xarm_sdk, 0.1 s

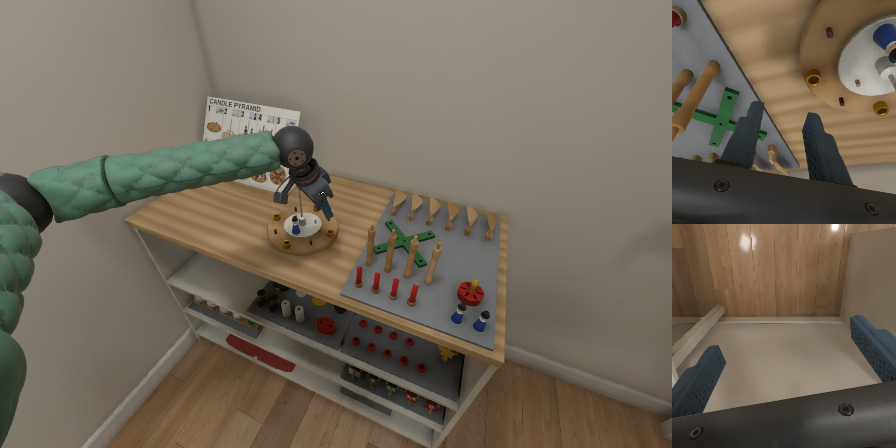R 549 -709 323, 0 0 -100, 0 100 0, 110. L 754 169 164, 24 -24 -94, 71 70 0, 36. Base. Head 11 40. Camera 144 13 647, 75 15 -65, 19 -98 0
right.set_servo_cartesian([549.0, -709.2, 323.3, 180.0, -0.1, 179.9])
right.set_gripper_position(850)
left.set_servo_cartesian([753.5, 168.6, 164.5, 179.8, 19.8, 134.7])
left.set_gripper_position(275)
base.move(0.0, 0.0, 0.0)
head.move(11.2, 39.8)

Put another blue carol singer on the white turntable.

right.set_servo_cartesian([548.8, -709.1, 323.1, 180.0, 0.0, 179.9])
left.set_servo_cartesian([727.8, 109.6, 173.4, 179.9, 19.7, 124.1])
